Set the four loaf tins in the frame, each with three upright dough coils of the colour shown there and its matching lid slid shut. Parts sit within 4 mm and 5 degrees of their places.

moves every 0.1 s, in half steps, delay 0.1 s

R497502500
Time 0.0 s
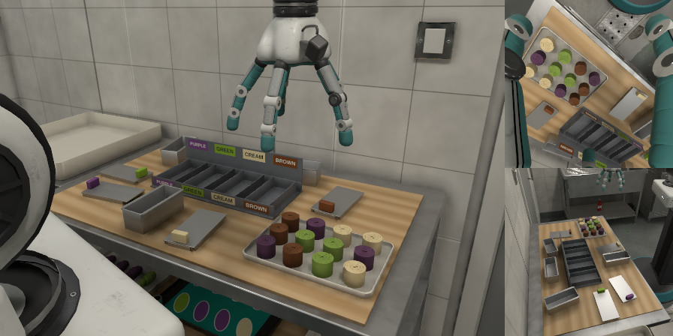C523 R513545396500600500430500571158t500410647i585472647m553573647r447573647l415472647e458438321

Ri502499499l498499499
Ri510497495l490497495
Ri519494489l481494489
Ri518494489l482494489
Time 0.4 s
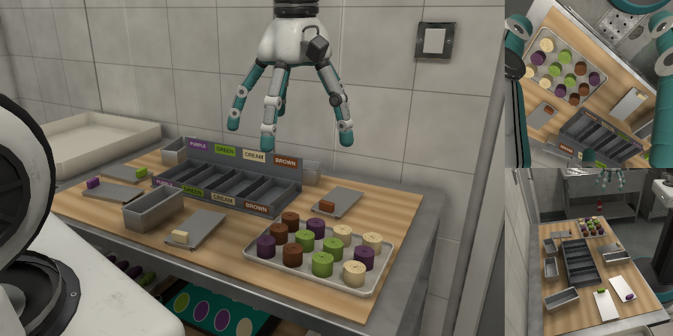C523 R513545396500600500430500571158t500410647i595469642m553573647r447573647l405469642e458438321

Ri516495489l484495489
Ri512496491l488496491
hold
hold
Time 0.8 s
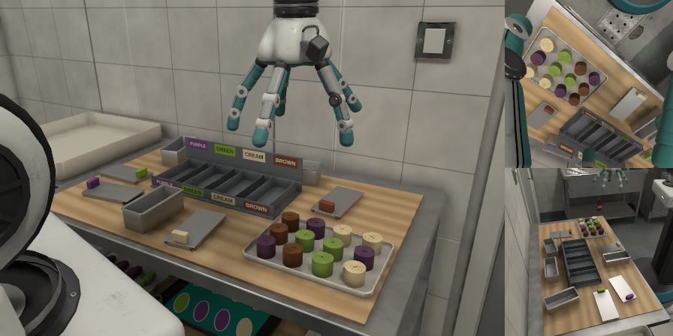C523 R513545396500600500430500571158t500410647i612463630m553573647r447573647l388463630e458438321

hold
B501503500
B502510500
B505521500
R492500503 B508532500
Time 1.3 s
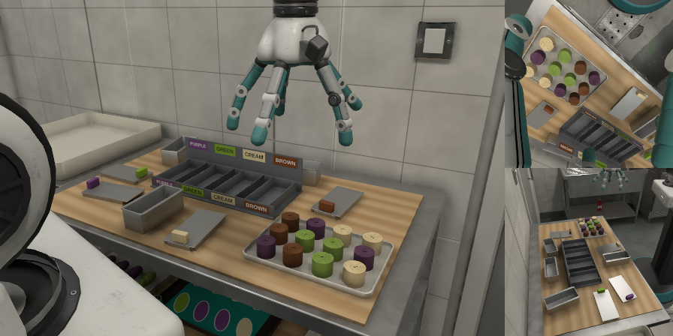C523 R512545398500600500430500571158t500410647i612463630m553573647r447573647l388463630e455438325

B510542500
B512549500
B513556500
B514561500
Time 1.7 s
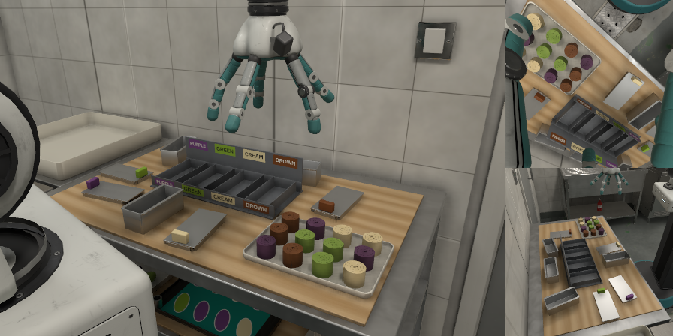C523 R501545415500600500430500571158t500410647i612464630m553573647r447573647l388464630e445438343

B515564500
B516566500
B515566500
B515564500
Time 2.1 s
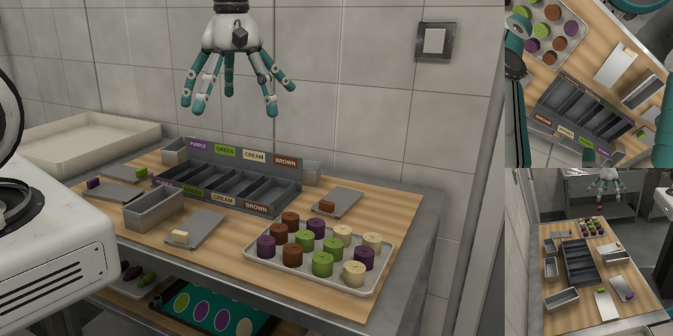C523 R486546440500600500430500571158t500410647i612464630m553573647r447573647l388464630e430438368

B514560500
B513554500
B511548500
B509540500
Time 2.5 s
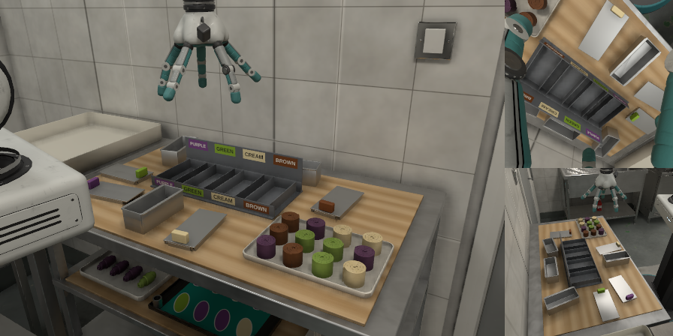C523 R471545462500600500430501571158t500410647i612464630m553573647r447573647l388464630e417438387

B506530500
B504519500
B502509500
hold
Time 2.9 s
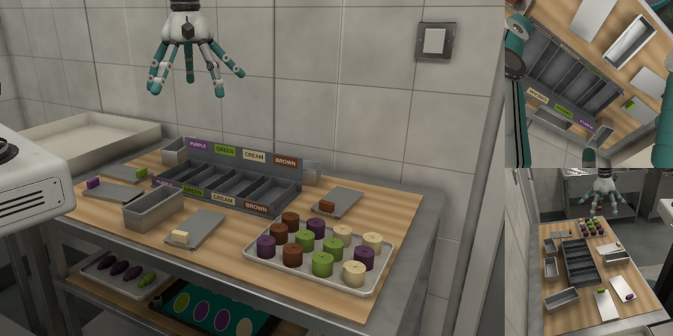C523 R466545471500600500430500571158t500410647i612464630m553573647r447573647l388464630e413438397

hold
hold
hold
hold
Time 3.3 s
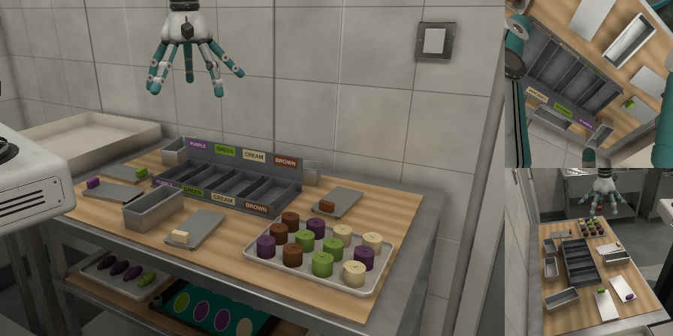C523 R466545471500600500430500571158t500410647i612464630m553573647r447573647l388464630e413438397

R503508500e499506501
R504522499e497520500
R504538499e499536501
R503552500e499544504
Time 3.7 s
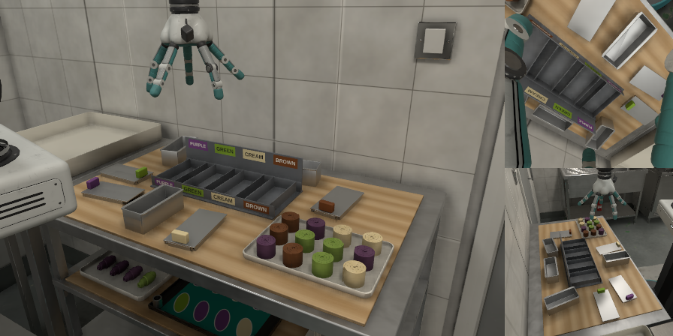C523 R466548471500600500430500571158t500410647i612464630m553573647r447573647l388464630e413442397

R503556500e500544506
R503548500e500542503
R506540500e497540500
R504538499e497540500
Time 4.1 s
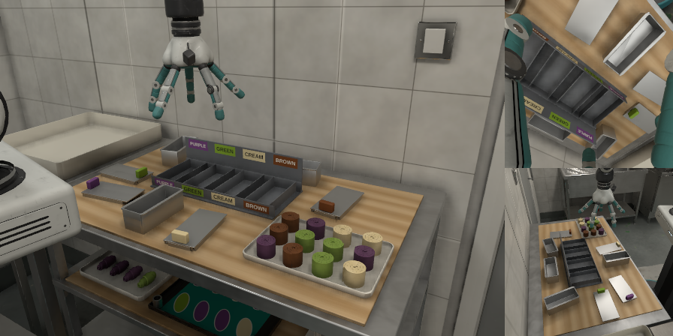C523 R466559471500600500430500571158t500410647i612464630m553573647r447573647l388464630e413451397

R503538500e497540500
R503526500e494536497
hold
hold
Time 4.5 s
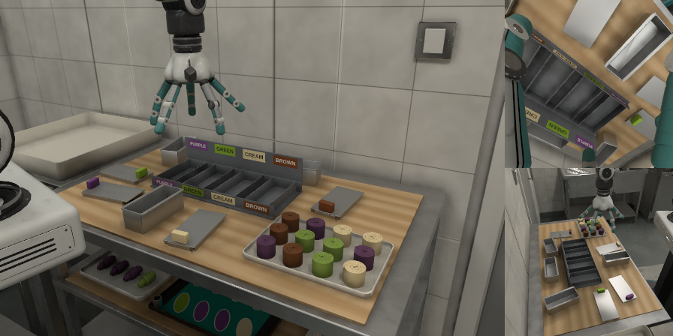C523 R466565471500600500430500571158t500410647i612464630m553573647r447573647l388464630e413458397

hold
hold
hold
R509504503500502500500t500503500m498498500r502498500
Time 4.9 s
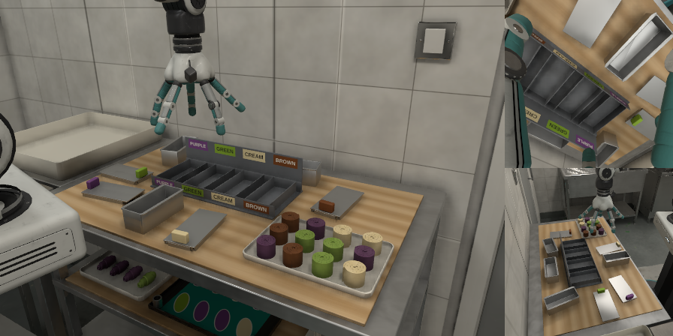C523 R466565471500600500430500571158t500410647i612464630m553573647r447573647l388464630e413458397

R514506508500504500500t500506500m496495500r504495500
R520508511501506499500t500509500m495493500r505493500
R521508512501508499500t500510500m494492500r506492500
R526508514501510499500t500509500m494492500r506492500
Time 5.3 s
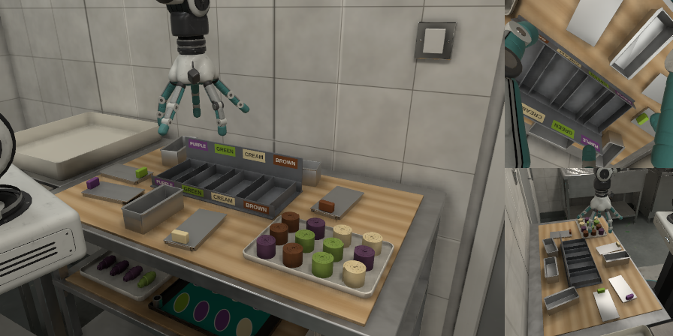C523 R469566473501600500433500574144t500420647i612464630m547565647r453565647l388464630e415459399

R528510517503512500500t500507500m494491500r506491500
R533512518503512500500t500505500m494491500r506491500
R534512519501514499500t500505500m494491500r506491500
R537512522501514499500t500506500m494491500r506491500
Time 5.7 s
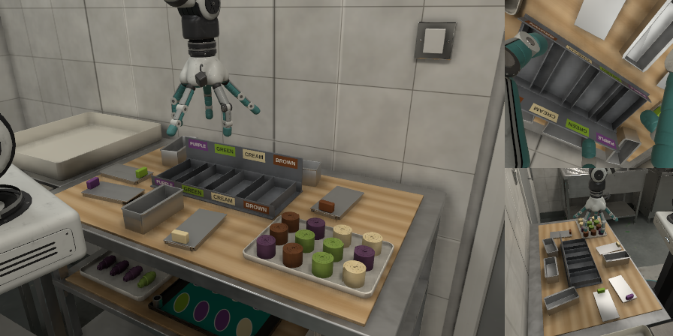C523 R475568477502600502440500580121t500428647i612464630m539554647r461554647l388464630e419461403

R538514524501514499500t500507500m494491500r506491500
R538514524504516499500t500508500m493491500r507491500
R538512524504516499500t500508500m493491500r507491500
R540512522503516497500t500509500m493491500r507491500
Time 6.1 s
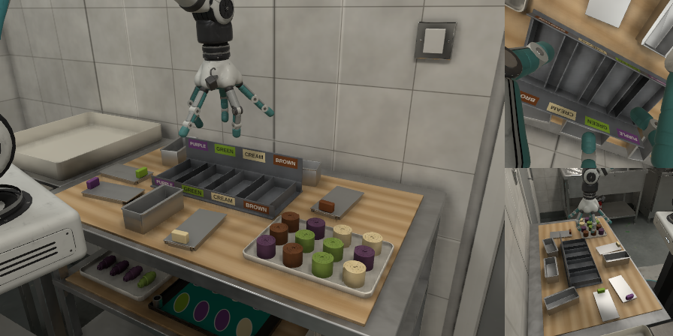C523 R483571482503600503451499587094t500439647i612464630m531542647r469542647l388464630e424464408

R540514522501516499500t500508500m493491500r507491500
R538514524503514500500t500508500m493490500r507490500
R538514524504514499500t500509500m493490500r507490500
R540512522503516497500t500510500m493490500r507490500
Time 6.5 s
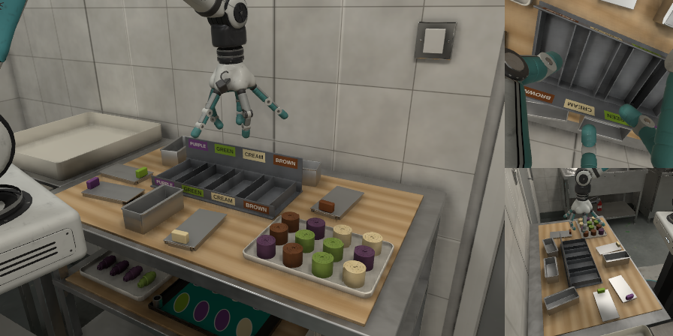C523 R490573487504600505459497591071t500448647i612464630m523532647r477532647l388464630e429468413

R540512522503516497500t500511500m493491500r507491500
R538514524503516500500t500511499
R538514524503516500500t500511499m496495499r504495499
R538514524504514499500t500511499m497496499r503496499
